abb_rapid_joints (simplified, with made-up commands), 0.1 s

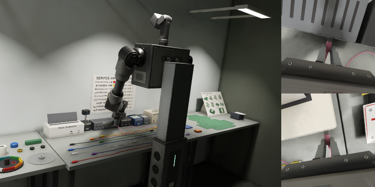R joints 10 5 49 79 -32 -74 -16, 446 -512 805, 31 -1 -95, -3 -100 0, 14. L joints 23 -1 -50 70 -12 -73 60, 500 3 805, 30 -1 -95, -3 -100 0, 14. Torso joints 919. Base. Camera -1086 1131 1436, 75 -64 -17, -64 -76 10
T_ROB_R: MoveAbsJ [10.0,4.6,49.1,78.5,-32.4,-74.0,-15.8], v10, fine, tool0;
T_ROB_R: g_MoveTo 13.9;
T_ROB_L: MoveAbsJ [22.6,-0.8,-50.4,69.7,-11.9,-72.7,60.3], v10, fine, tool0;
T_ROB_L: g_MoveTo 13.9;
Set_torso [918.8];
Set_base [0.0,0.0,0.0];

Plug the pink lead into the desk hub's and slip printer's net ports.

T_ROB_R: MoveAbsJ [10.8,5.7,47.1,76.4,-30.8,-73.2,-15.5], v100, fine, tool0;
T_ROB_R: g_MoveTo 0.2;
T_ROB_L: MoveAbsJ [23.8,-1.7,-49.5,67.0,-12.3,-71.6,59.6], v150, fine, tool0;
T_ROB_L: g_MoveTo 0.3;
Set_base [-0.2,0.0,0.0];
